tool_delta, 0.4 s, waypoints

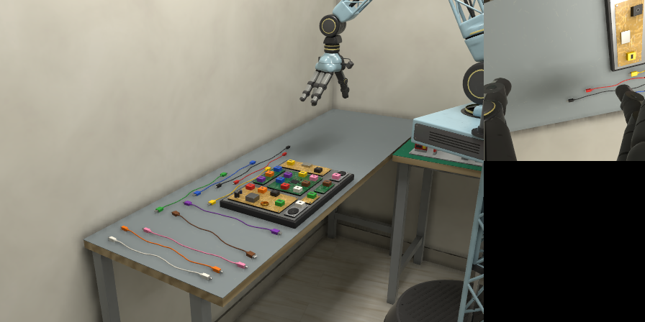R 338 476 1930, 0 100 0, -80 0 -60, 152, tips 0 -89 176, 30 120 161, 0 87 179, -30 120 161. Base. Camera 739, -1 36 93, 100 3 0

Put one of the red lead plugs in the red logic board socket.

R479529511500500455471t500514499i500504496m500483499r500504496
